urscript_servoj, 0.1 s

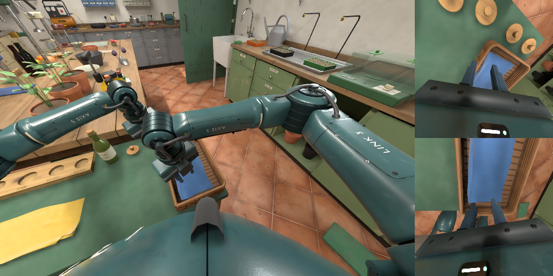R joints 89 -1 -94 101 -97 95 60, 338 69 907, 12 -12 -99, 67 -72 17, 32. L joints 71 49 -70 102 -102 87 92, 491 205 907, 12 -14 -98, 66 -73 18, 32. Torso joints 365. Base. Head 0 45. Camera 111 0 1295, 71 0 -71, 0 -100 0
servoj([1.5486, -0.0230, -1.6411, 1.7655, -1.6964, 1.6520, 1.0442]) # right
rq_move(182) # right
servoj([1.2389, 0.8487, -1.2219, 1.7741, -1.7741, 1.5207, 1.6109]) # left
rq_move(181) # left
set_torso([0.365])
set_base([0.000, 0.000, 0.0000])
set_head([-0.0004, 0.7846])

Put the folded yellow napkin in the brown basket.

servoj([1.5465, 0.0460, -1.6257, 1.7880, -1.6910, 1.6144, 0.8639]) # right
rq_move(178) # right
servoj([1.2489, 0.8565, -1.2255, 1.7918, -1.7771, 1.5782, 1.7572]) # left
rq_move(176) # left
set_head([0.0021, 0.7826])
